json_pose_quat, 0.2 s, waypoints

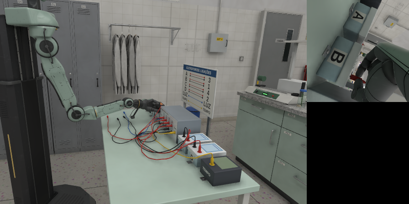R 667 400 90, 97 -4 -25, 5 100 4, 0, tips 20 43 128, 25 66 132, 8 54 76, -13 51 67. Base. Camera 874 -1023 528, -18 95 -25, 98 20 3
{"arm": {"position": [0.667, 0.400, 0.090], "rotation": [0.611, 0.034, 0.791, 0.000], "gripper": 0.000, "thumb": [0.020, 0.043, 0.128], "index": [0.025, 0.066, 0.132], "middle": [0.008, 0.054, 0.076], "ring": [-0.013, 0.051, 0.067]}, "base": [0.000, 0.000, 0.000]}

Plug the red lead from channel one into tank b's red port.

{"arm": {"position": [0.667, 0.400, 0.078], "rotation": [0.608, 0.032, 0.793, -0.003], "thumb": [0.025, 0.058, 0.120], "index": [0.028, 0.051, 0.121], "ring": [-0.014, 0.051, 0.068]}}
